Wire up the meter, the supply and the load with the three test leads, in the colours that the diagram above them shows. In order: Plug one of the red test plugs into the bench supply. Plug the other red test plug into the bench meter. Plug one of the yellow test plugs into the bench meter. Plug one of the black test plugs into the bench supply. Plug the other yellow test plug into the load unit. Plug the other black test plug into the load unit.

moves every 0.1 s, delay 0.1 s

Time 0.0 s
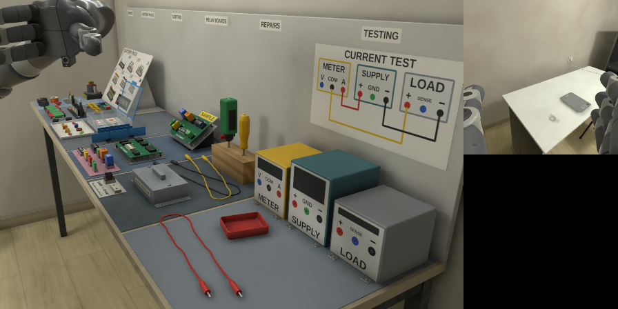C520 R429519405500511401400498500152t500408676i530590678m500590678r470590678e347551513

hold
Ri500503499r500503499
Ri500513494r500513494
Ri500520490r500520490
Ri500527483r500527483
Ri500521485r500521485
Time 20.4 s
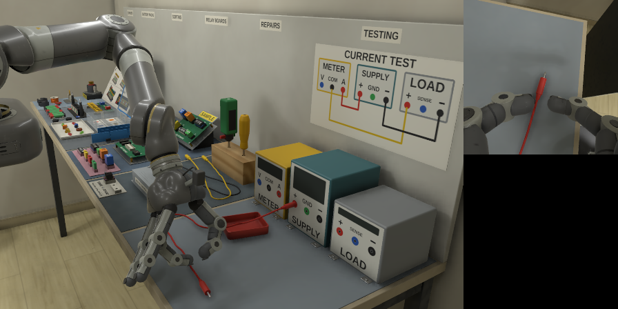C520 R486618415532582452422495438016t500479658i530625657m500519660r470622660e425527533

R502509498513501510500
R502510499513501511500
R502509499513500511500
R502509499513500510500
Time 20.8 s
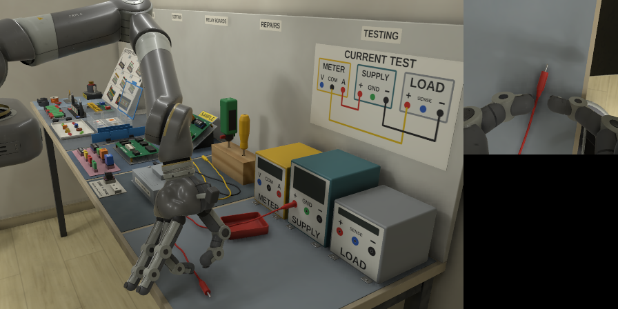C520 R487623415518593469422494438016t500479658i530625657m500519660r470622660e440514520

R501510498510501507500
R501510498507501505500
R501510500
R501509499501500501500
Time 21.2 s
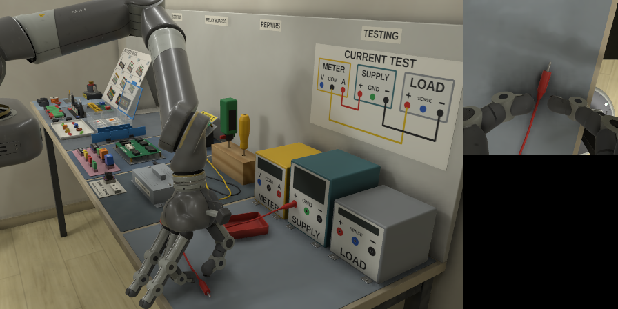C520 R487627415508598482422495438016t500479658i530625657m500519660r470622660e450509508

R501507499
R500504499
Rt500499501
R499502499
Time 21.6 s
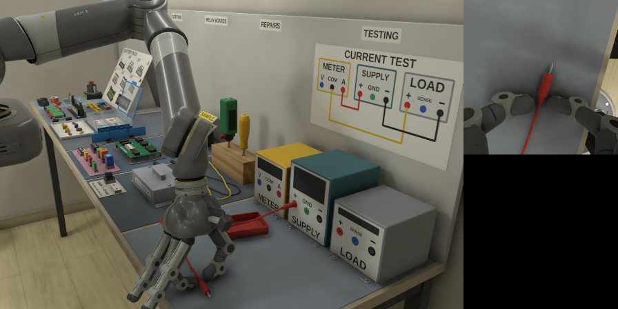C520 R487629415508598482422495438016t500480657i530625657m500519660r470622660e452511506

Rt500503501m500496500r500503497
Rt500504501m500495500
Rm500495500
Rt500504501m500495500
Rm500495500
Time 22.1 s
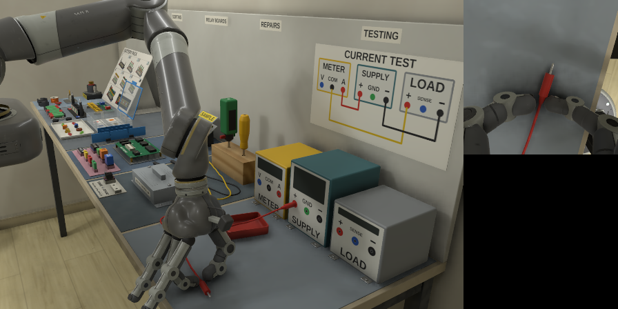C520 R488629415508598482422495438009t500482657i530625657m500514660r470621660e452511506

Rt500503501m500495500
Rt500504500m500495500
Rt500504500
Rt500502499i500499501m500495497r500503497
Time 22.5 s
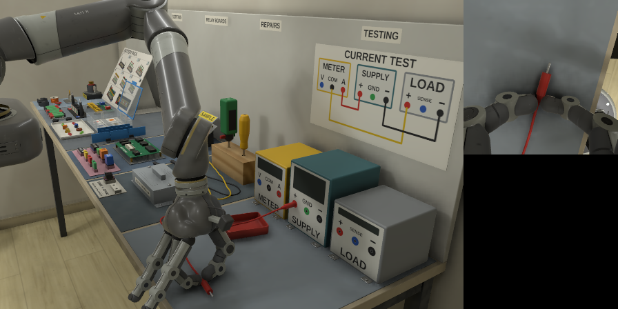C520 R488629415508598482422495438002t500484658i530625657m500509661r470621660e452510506

Ri500498502r500502498
Rt500503499i500497503m500494497r500501499
Rr500501499
hold
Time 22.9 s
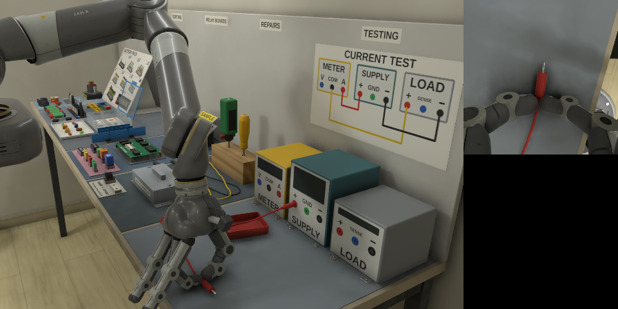C520 R488629415508598482422495438000t500485657i530623658m500508660r470619662e452511506

Rt500503499i500498501
Rt500504499i500498502m500494497r500502498
Rt500504498i500497503m500493496r500501499
R499500499t500505498i500495504m500492496
R499496500499499500500i500498501m500492495r500502498
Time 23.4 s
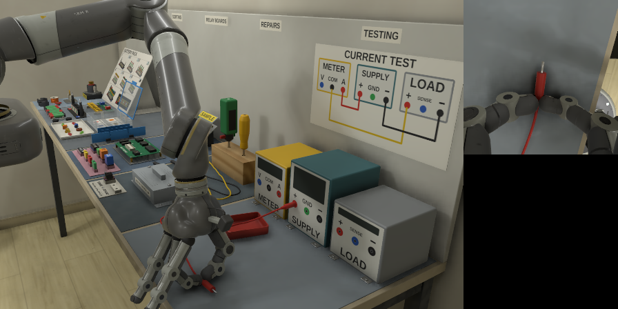C520 R488629415508598482422495438000t500485657i530620661m500508660r470616664e452511506

R500488501498497499500t500506498m500491495r500502498
R501480504496494497500t500506497i500503498m500490494r500502499
R503474508494489495500t500507497i500501499m500489494r500501500
R504471512492485493500i500499500m500489493r500499501e472485525
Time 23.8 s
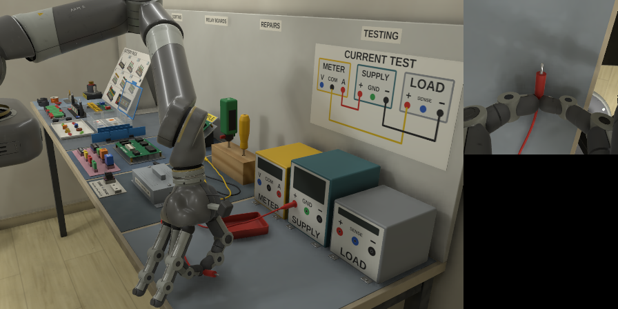C520 R488623416512597479426495433000t500486657i530614666m500507660r470615665e449507509

R507470518491481490500t500507496i500498501m500488493r500496502e466488530
R508473523490479488500t500508496m500487492r500497502e462494532
R510479527491479487500i500504497m500486491r500498501e462505533
R512483530492478487500t500509495i500506496m500485491r500496503
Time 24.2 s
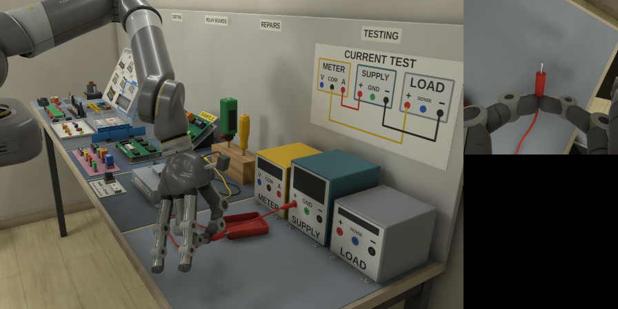C520 R492610424535590473449494414000t500486658i530607671m500507660r470612667e434502521

R515487533493478487500r500496502
R516491536495477488500t500510495i500506496m500484490r500498501
R518496539497475491500t500511494m500483489
R519500540499475494500m500482488r500498501
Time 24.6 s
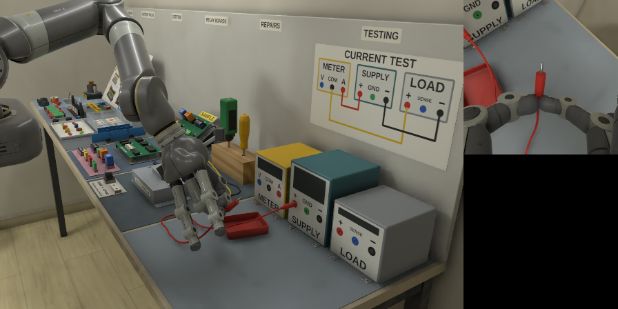C520 R499605440558579481480491402000t500486658i530612667m500507660r470608670e420510534

R521506541500474496500t500511493
R522511542500473498500t500512493m500480487r500497501
R523517539500474499500
R523522535500477499500t500513492m500479486r500499501e517524493
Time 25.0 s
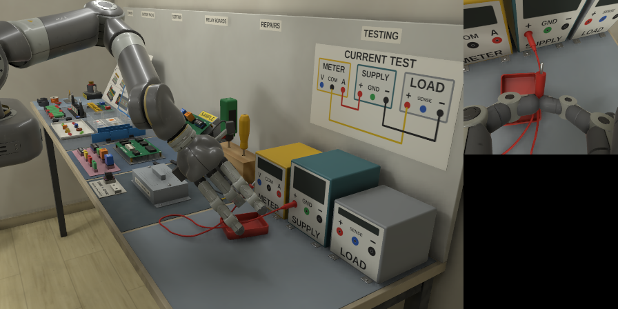C520 R509607459565576505519490402000t500487658i530613667m500507661r470605671e418518536

R520525529501482500500
R516524522501487500500t500514491i500499500m500478484r500498501
R511518513501493500500
R507513507t500515491i500499500m500476483r500497501
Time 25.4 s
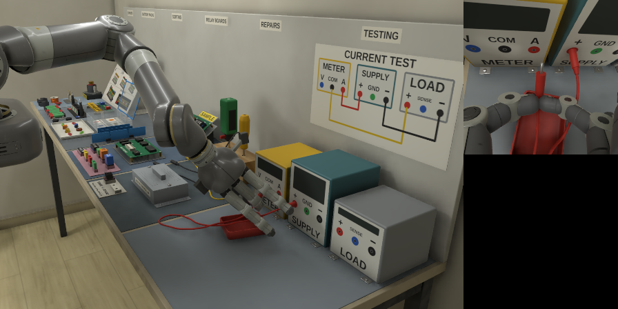C520 R517617471563575521543489410000t500487658i530611668m500507661r470603672e424527534

R503506503500499500500t500515490i500502499r500497501
Rt500512492i500502499m500480486r500495503
Rt500509495i500501499m500485491r500494503
R500501500
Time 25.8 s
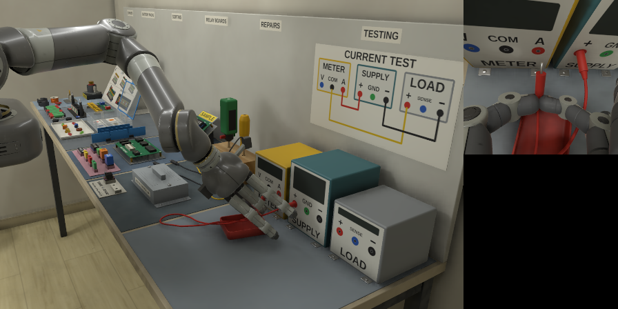C520 R518619472562575522544489411000t500487658i530608670m500507661r470599674e425529533

Rm500485490
R500500500499501503500i500497502
R499500500497501506500i500495503
R499501501495501511500t500510494i500496502m500483489
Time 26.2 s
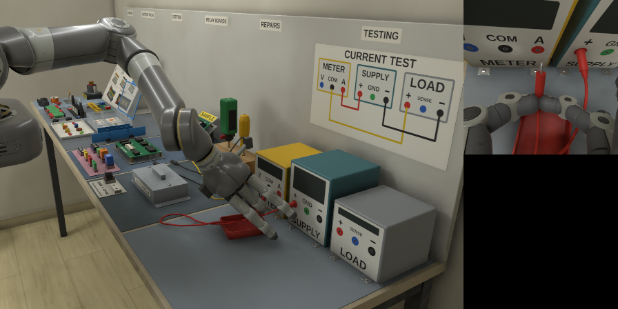C520 R518620472560577520543490410000t500486658i530606671m500507661r470595676e425529533

R499501501493502514500m500485490
R499500500492502516500t500511493i500498501m500482488e501486498
R498501501492502517500t500513492i500497501m500479486
R500499502492502516500t500515490m500477483
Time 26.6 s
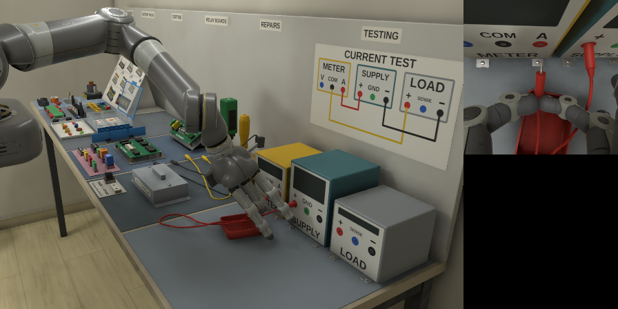C520 R517621472542590510543490410000t500487658i530602673m500507661r470595676e426523533

R503498503492501516500t500516489i500497501m500474481
R505496503492501515500t500518488i500496502m500472478
R507495504494501512500t500519487i500496502m500471477
R507496505496501508500
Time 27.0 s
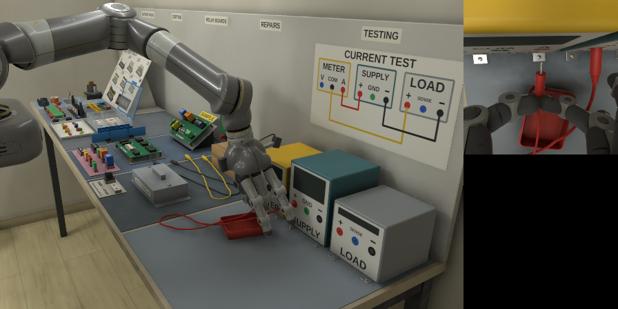C520 R518620473521598499544490411000t500487658i530597675m500507661r470595676e429520530

R507497504
R505499503t500518488i500498501m500472479r500499501
R503500502t500514491i500496501m500477484r500496502
R502500501t500511493i500495502m500481488r500493503
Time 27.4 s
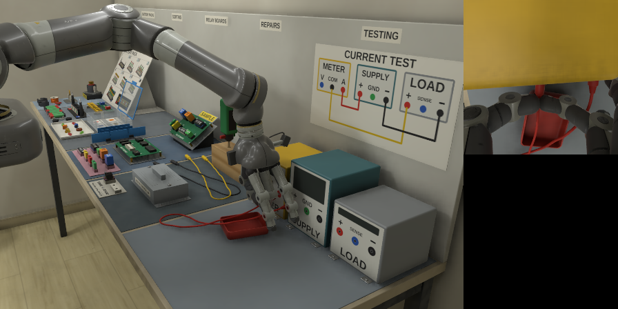C520 R520619474516599496543490410000t500487658i530595677m500507661r470595676e431520529

Rt500510494i500497501m500484490r500496501
R501500500500500500500t500511493i500501500m500481488r500501500
Rt500513491i500502499m500479485r500503499
Rt500515490i500502499m500476483r500503499
R500499501t500517489i500502499m500474480r500502499
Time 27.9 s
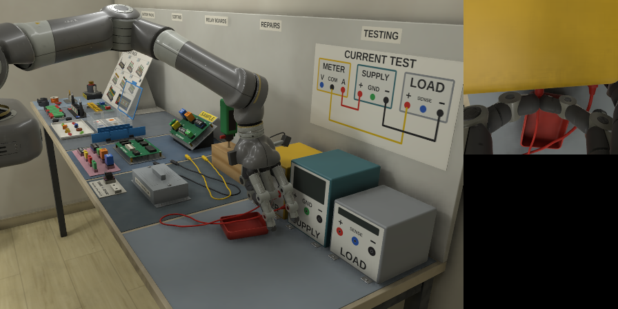C520 R521619474516599496543490411000t500487659i530592677m500507661r470592677e431520529

Rt500518488m500471478
R501499500t500519487m500470477
R501498500m500470476
R501496499t500520486
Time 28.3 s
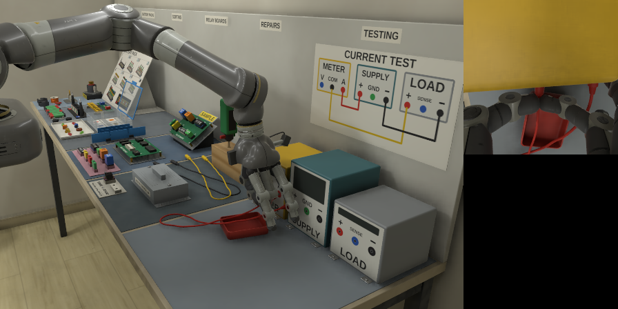C520 R521618475516599496543490411000t500487659i530594677m500507662r470594677e431520529

R501493499
R502491499e500499500
R503490499
R505491501
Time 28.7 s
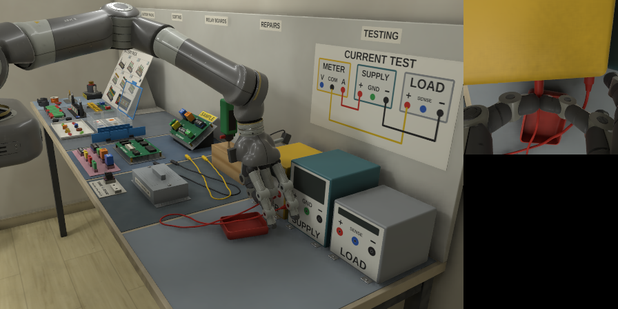C520 R520617474515599496544490411000t500487659i530594677m500506662r470594677e431520529

R508492503
R509494505
R510496506
R511497508
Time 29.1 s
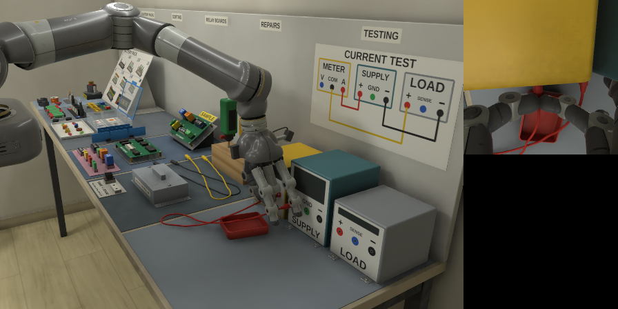C520 R522615474514599495543489411000t500486660i530594677m500507662r470594677e432519528

R512497509
R512497509
hold
hold
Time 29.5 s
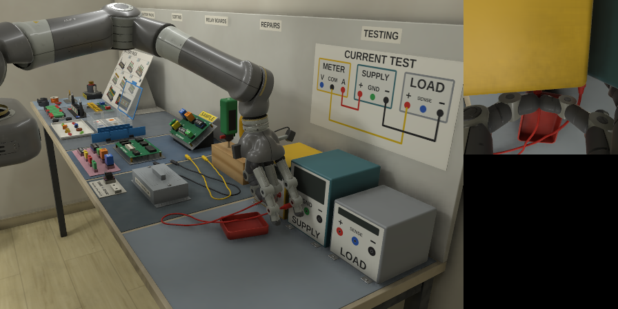C520 R523615474514599495543489411000t500486660i530594677m500507662r470594677e433520528

R512497510
hold
R513497511
hold
R514497511
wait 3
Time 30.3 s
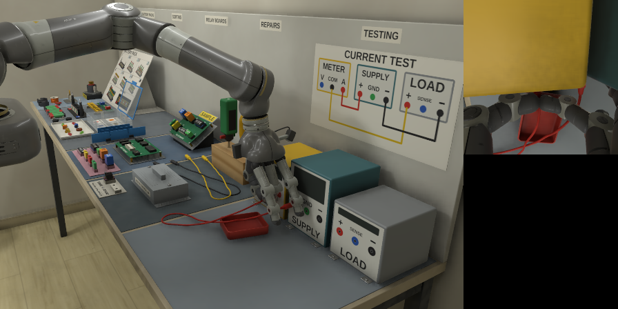C520 R523615474514599495543489411000t500486660i530594677m500507662r470594677e433520527

hold
hold
R514498511
R515498512
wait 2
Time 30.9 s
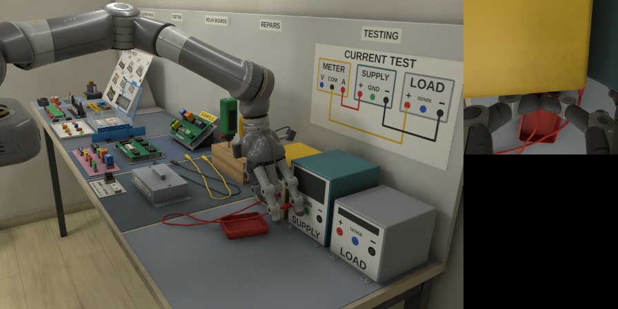C520 R523615474514599495543489411000t500486660i530594677m500507662r470594677e433520527

hold
R511499509
R509499507
R506499505
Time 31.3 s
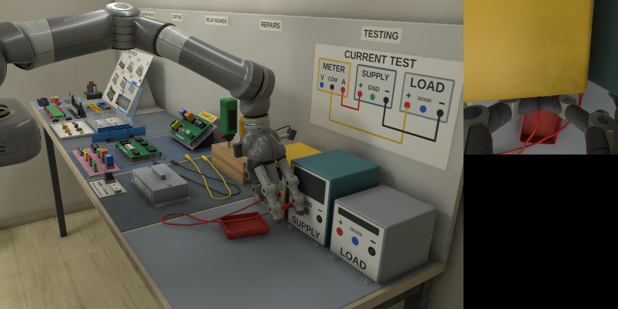C520 R523615475514599495543489411000t500486660i530594677m500507662r470594677e433520528

R502499503
R500500502
R499499501i500501500m500470476r500501500
Rt500516489i500509496m500478483r500508496
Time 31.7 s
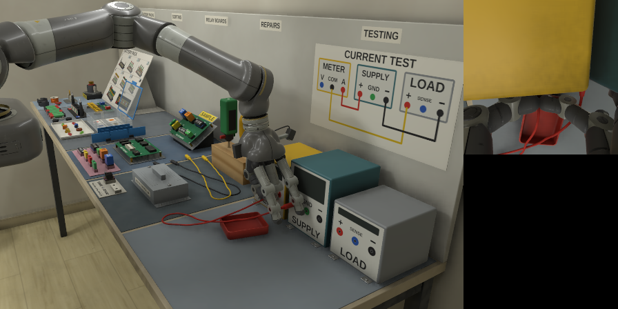C520 R523615475515599496544489411000t500486660i530594677m500507662r470594676e432519528

R500499500t500504495i500517491m500495493r500517491
Rt500496498i500522486m500508498r500522486
Rt500495499i500521485m500510499r500520486
Rt500494499i500514489m500511500r500515489
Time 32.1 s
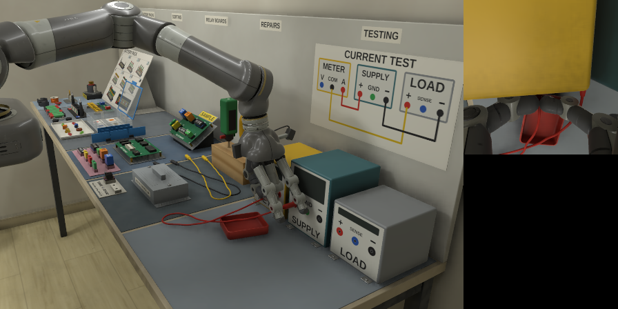C520 R523615475515599496543490411002t500485658i530614666m500510659r470613666e432519528

Rt500497499i500508494m500505500
Rm500501500
R499500500
R496498501500501500500
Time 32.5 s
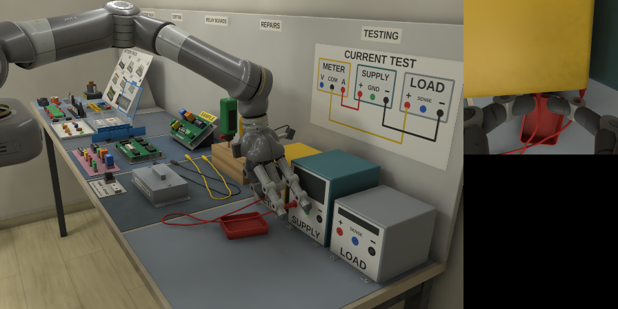C520 R523614475516599496543490411013t500481657i530624658m500517660r470625657e432518528

R491494503501502498500i500502498
R484490509502504496500m500501500e479495513
R478488516503506494500e469495518
R473488525504508492500e456494523
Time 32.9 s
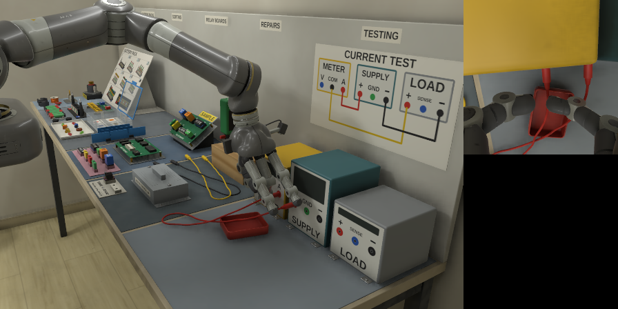C520 R518611478520598498539490408013t500481657i530623658m500517660r470625657e427517531

R471488532504509490500e444499526
R471490538503510489500e435507526
R473493541503511488500t500495500m500504500e432516522
R476495543503511488500t500494500m500506500e429521517
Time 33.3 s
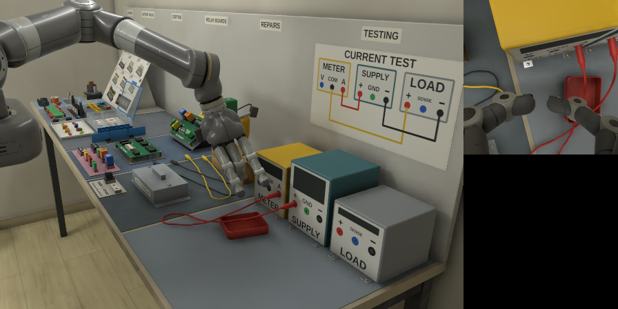C520 R506606493535594499523490403014t500481657i530623658m500518660r470625657e403517542

R477496544502510488500e429525510
R477496544501510488500e428529504
R478497545501510488500e432533498
R480499546501510489500t500499501e439536492
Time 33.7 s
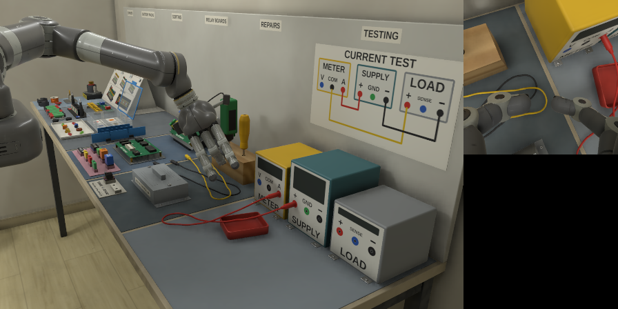C520 R496604513552585494505490401025t500475657i530623658m500524660r470625657e371528547

R481499546501511489500
R481500547500511491500
R481501547499511493500e471528488
R484501547500512495500e484527491
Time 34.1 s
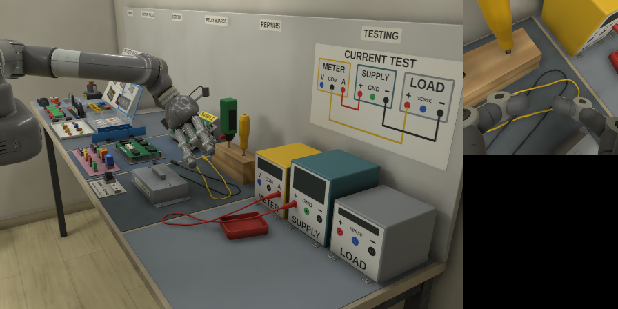C520 R487603533562577485487491401026t500474658i530623659m500524660r470625657e347542542

R485501547500512497500e496521495
R486502547500511499500e505514499
R488503547501512499500
R491504547501512499500
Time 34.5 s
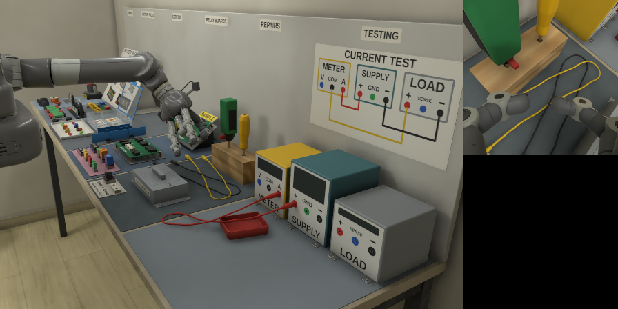C520 R480604554562574473469491405026t500474658i530623659m500524660r470625657e344552540

R494506547500511499500
R499507541500509500500
R502507533501508501500
R504505522501505501500
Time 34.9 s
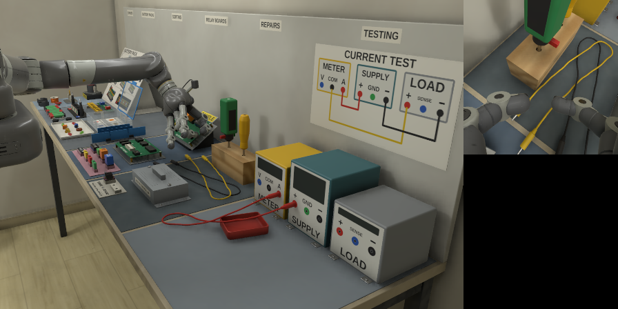C520 R478607574557573462453491412026t500474658i530623659m500524660r470625657e355554543

R504504513501503501500
R502502506
hold
hold
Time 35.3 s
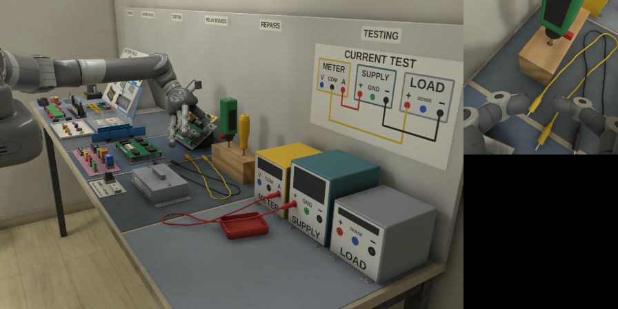C520 R479608579555573460449492414026t500474658i530623659m500524660r470625657e364553544

R500503500502500502500
R501507500503500504500
R502512499505501508500
R502516498507501512500
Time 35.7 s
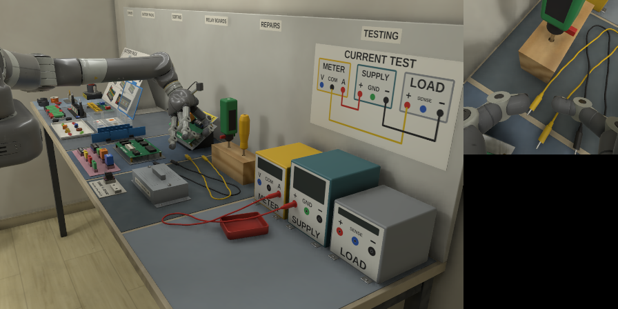C520 R479610579552577463449492414026t500474658i530623659m500524660r470625657e365552545

R503519498508501514500
R503520499509502514500e521489503
R502520499509502514500
R502519499508501513500
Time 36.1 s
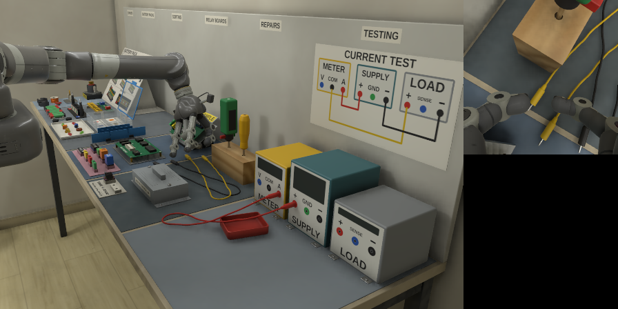C520 R480619579533590472448492415026t500474658i530623659m500524660r470625657e372547546

R502517499506501510500
R502515499504501507500
R502513499502500504500
R501510500
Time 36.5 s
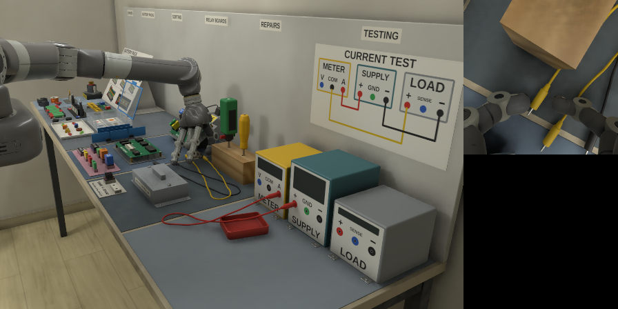C520 R480627578520596479448492415026t500474658i530623659m500524660r470625657e381544546

R501507499
R501504499
hold
Rt500499501
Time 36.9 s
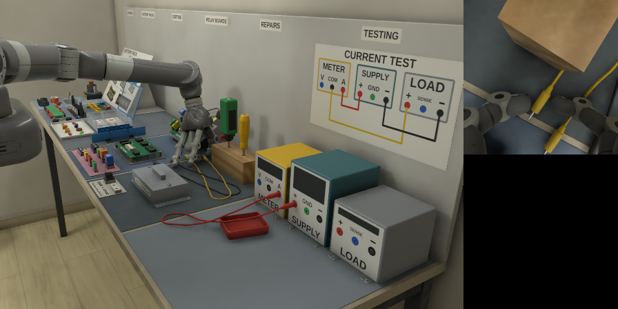C520 R481629579520596480449493414025t500475657i530623659m500524660r470625657e382545546

hold
Rt500503501i500502498m500496500
Rt500504501m500495500
Rm500495500
Ri500502498m500495500
Rt500503501m500495500
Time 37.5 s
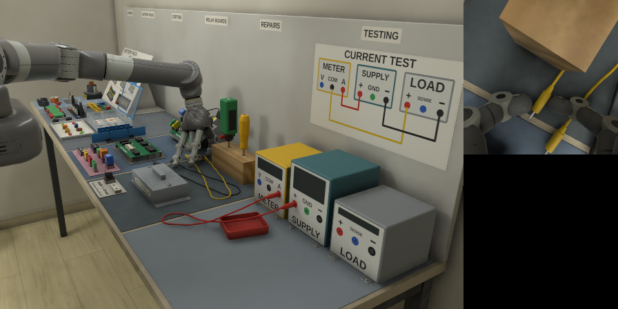C520 R481629579520596480449493414019t500477657i530622659m500519660r470625657e382545546

Rm500495500
Rt500504500m500499500
Rt500500499m500499499
Rt500501499i500501499m500496498r500498502
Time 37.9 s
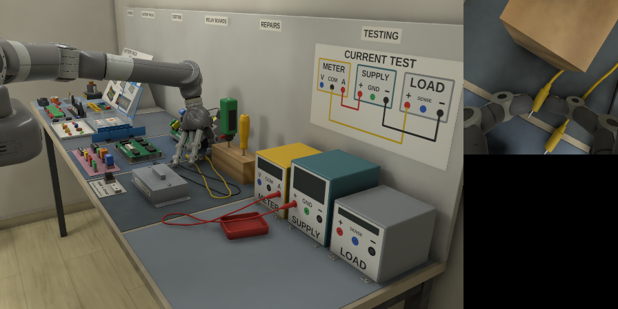C520 R481629579520596480449493414014t500478658i530622660m500516660r470625657e382544546

Rt500503499i500497502m500493497r500494505
Rt500504499i500493505m500493496r500492506
Rt500505499i500493506m500493497r500492506
Rt500505499i500496503r500492506
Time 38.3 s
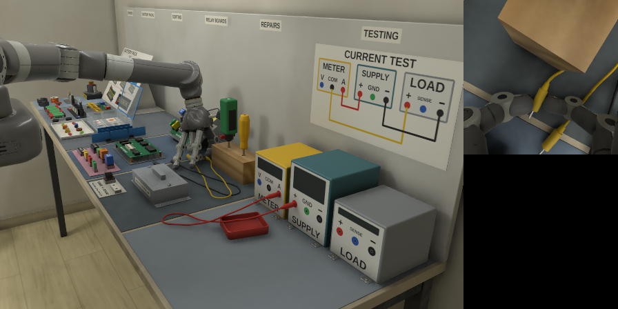C520 R481629579520596480449493415011t500479656i530615665m500513659r470619662e382545546

Ri500498501r500492506
R500502499i500497502m500494497
Rt500504500i500496502r500492505
Ri500495503m500493497r500492505
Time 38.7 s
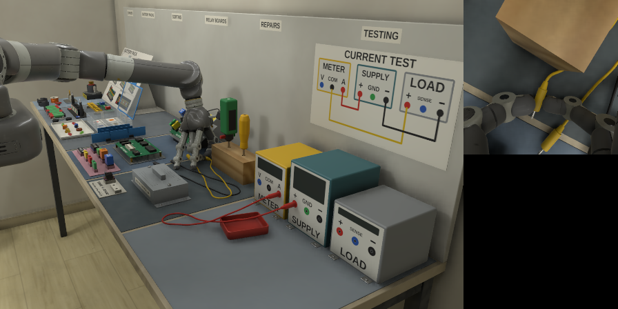C520 R481629578519596479449492415008t500481656i530609669m500512659r470616664e382545546

hold
R500502499501500499500t500503500i500495503m500493496r500492505
hold
R500501499
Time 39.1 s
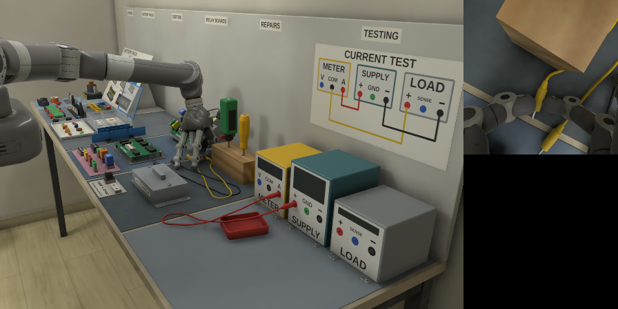C520 R481629578519596479449491415007t500482656i530604672m500512660r470614665e382544546

R499498499
R495492497t500504500i500499500m500492496r500492505
R488483493t500504499r500492505
R481476485t500503499i500498501r500492505e470488502
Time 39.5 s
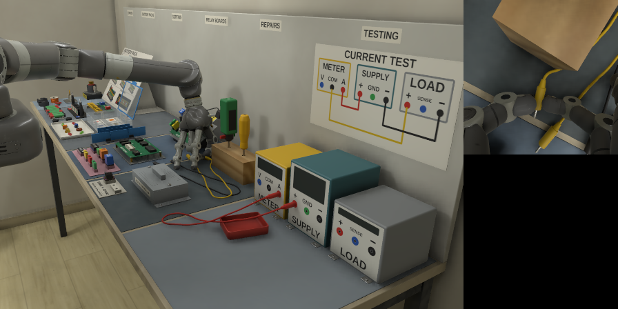C520 R479628577519596479449492415005t500482657i530601674m500511660r470609668e380543546

R476471476i500497501m500495498r500492504
R477471468498502498500m500494497r500492504
R480473462497506497500t500504498i500497501r500493504
R485477458495510495500i500497501m500493496
